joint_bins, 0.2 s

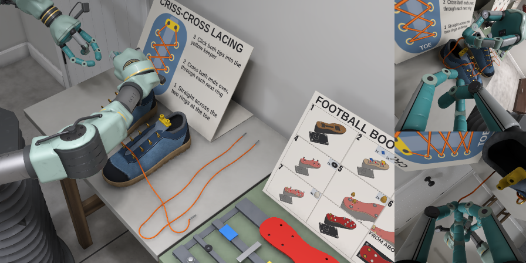R joints 100 10 -100 72 -30 43 -15, 548 193 194, -8 92 -37, -88 -24 -40, 0, tips 0 -11 148, 4 0 144, -6 0 144. L joints 91 77 -73 132 -109 62 -20, 467 234 179, 59 -53 -61, 18 -65 74, 22, tips 0 -29 103, 12 -7 146, -12 -7 146. Torso joints 202. Base. Camera 460 -954 1000, 18 69 -70, 97 -26 0

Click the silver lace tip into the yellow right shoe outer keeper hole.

135 128 115 138 147 107 155 6 128 128 128 128 128 128 128 128 128 121 131 132 128 128 116 168 39 128 129 127 128 128 128 128 128 128 129 128 128 128
